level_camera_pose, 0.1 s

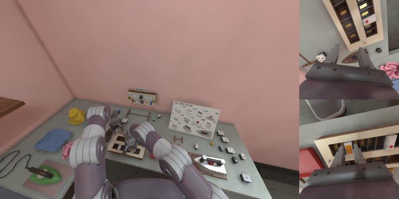R -140 850 376, 0 100 -1, -98 0 21, 29. L -276 778 504, 0 100 0, -74 0 -68, 57. Base. Camera 910, 0 64 77, 100 0 0
R465712344500600499402500521029 L431694376500600500426500432057 B500500500

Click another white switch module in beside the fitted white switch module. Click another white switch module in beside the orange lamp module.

R465710344500600499402500521036 L431695376
